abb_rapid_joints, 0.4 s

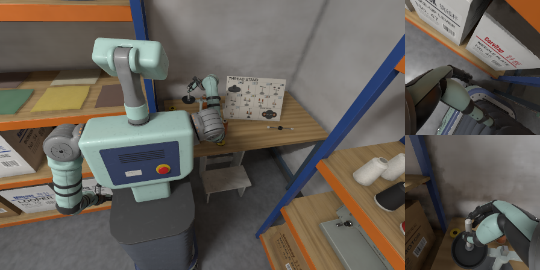R joints 34 23 15 104 73 -101 71, 570 -251 1016, 19 67 -72, 96 -28 0, 18, tips 12 26 104, 22 56 106, 4 57 105. L joints -10 18 -5 53 94 -47 30, 195 262 505, 6 -90 -43, -42 -42 81, 81, tips 13 10 103, 18 -89 104, 3 -89 105. Torso joints 264. Base. Camera -460 -79 1657, 69 -19 -70, -21 -98 6
T_ROB_R: MoveAbsJ [33.7,22.6,14.9,104.5,72.9,-100.7,71.3], vmax, fine, tool0;
T_ROB_R: g_MoveTo 18.3;
T_ROB_R: Set_thumb [11.5,25.8,103.8];
T_ROB_R: Set_index [22.2,56.0,105.6];
T_ROB_R: Set_middle [4.1,57.2,105.4];
T_ROB_L: MoveAbsJ [-10.1,17.8,-5.4,52.7,94.1,-46.7,30.4], vmax, fine, tool0;
T_ROB_L: g_MoveTo 80.6;
T_ROB_L: Set_thumb [12.8,10.3,103.3];
T_ROB_L: Set_index [17.8,-89.0,104.3];
T_ROB_L: Set_middle [3.4,-89.5,105.3];
Set_torso [263.6];
Set_base [0.0,0.0,0.0];

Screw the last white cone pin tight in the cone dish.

T_ROB_R: MoveAbsJ [38.1,26.5,16.1,92.7,90.4,-104.3,56.5], vmax, fine, tool0;
T_ROB_R: g_MoveTo 30.7;
T_ROB_R: Set_thumb [12.3,17.1,104.5];
T_ROB_R: Set_index [20.2,60.8,105.7];
T_ROB_R: Set_middle [5.1,61.0,105.4];
T_ROB_L: MoveAbsJ [-10.1,17.8,-5.5,52.8,94.1,-46.7,30.4], vmax, fine, tool0;
Set_base [0.0,-0.1,0.0];
